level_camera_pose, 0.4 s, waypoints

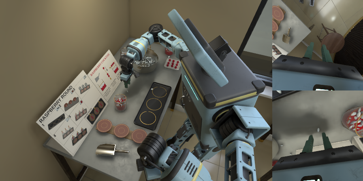R -50 1032 1008, 1 100 0, -41 0 -91, 30. L 54 787 294, 0 100 0, 21 0 -98, 27. Base. Camera 1970, 1 74 68, 100 -1 0
R488758502501600500459500409030 L514697324500600500521500402027 B500500500

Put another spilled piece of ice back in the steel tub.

R487775501501600500460500409030
